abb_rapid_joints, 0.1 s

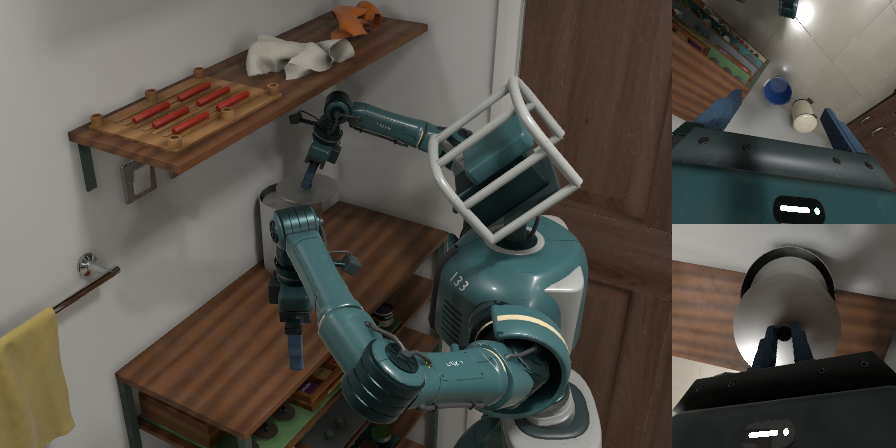R joints 92 87 -72 89 -93 88 8, 447 -550 243, 37 -3 -93, -9 -100 -1, 20. L joints 127 44 -95 107 -58 101 -115, 379 171 329, 0 0 -100, 0 100 0, 110. Torso joints 391. Base. Camera 224 1253 1176, 7 -86 -50, -100 -7 -2
T_ROB_R: MoveAbsJ [91.9,86.7,-71.9,89.3,-92.6,88.1,7.6], vmax, fine, tool0;
T_ROB_R: g_MoveTo 20.4;
T_ROB_L: MoveAbsJ [127.1,43.7,-95.5,106.8,-58.2,101.4,-114.9], vmax, fine, tool0;
T_ROB_L: g_MoveTo 110.0;
Set_torso [390.6];
Set_base [0.0,0.0,0.0];

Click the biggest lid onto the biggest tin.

T_ROB_R: MoveAbsJ [90.8,87.9,-71.2,82.7,-94.5,87.5,4.9], vmax, fine, tool0;
T_ROB_R: g_MoveTo 0.0;
Set_base [0.1,-0.1,0.0];
